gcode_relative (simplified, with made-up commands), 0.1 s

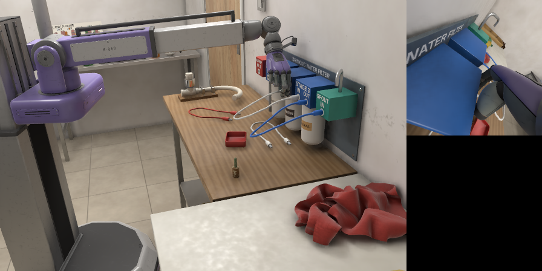R 847 2 985, 0 0 -100, 19 -98 0, 32, tips 15 24 122, 24 71 123, 6 71 123, -9 31 77, -19 32 70. Base. Camera 683 -1296 1415, -9 91 -41, 100 7 -6

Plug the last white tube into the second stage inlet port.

G91 G1 X-2.9 Y-1.0 Z2.5 A0.0 B0.0 C0.0 S29.6
